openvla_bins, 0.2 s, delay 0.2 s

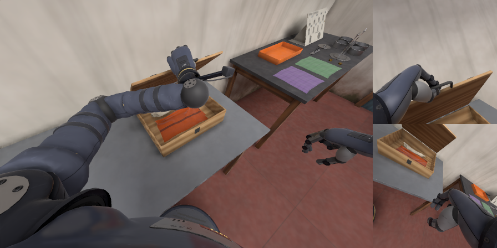R 398 96 412, 0 62 79, -34 -74 58, 26, tips 15 26 125, 24 67 125, 6 68 125, -10 40 66, -21 39 59. L -1 -228 494, 2 -27 96, 37 89 25, 0, tips 16 -41 124, 23 -48 125, 7 -46 123, -10 -43 56, -22 -42 51. Base. Head 15 52. Camera 1438, 0 -61 -79

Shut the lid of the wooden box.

128 128 128 128 128 128 71 128 128 128 128 128 128 128 128 128 128 128 128 128 128 128 131 135 130 128 128 128 0 128 128 128 128 129 128 128 128 128 128 128 128 128 128 128 128 128 128 128 128
